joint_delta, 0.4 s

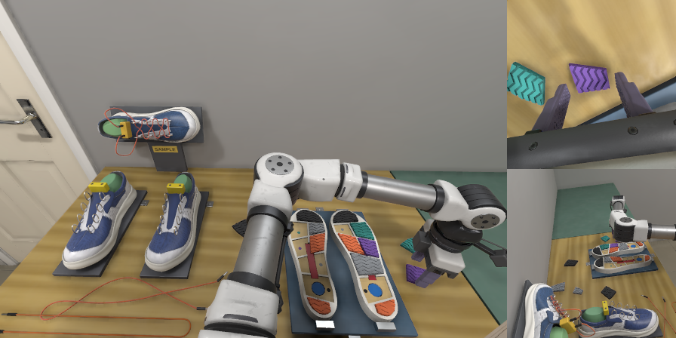R joints 30 95 93 97 85 86 9, 343 -519 834, 0 -1 -100, -69 72 0, 59. Torso joints 563. Base. Camera 249 -35 1367, 72 -32 -62, -40 -91 0

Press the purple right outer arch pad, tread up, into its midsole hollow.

R504493511497508495501500 B500500500
